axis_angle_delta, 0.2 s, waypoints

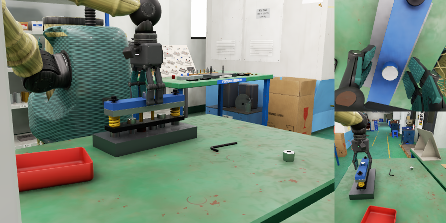R 581 -73 979, 0 0 -100, -100 -7 0, 64. Base. Camera 1378 -571 1125, -80 57 -19, 58 81 0

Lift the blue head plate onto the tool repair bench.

position: 0.0 0.0 0.0; gripper: 2.5
base: 0.0 0.0 0.0
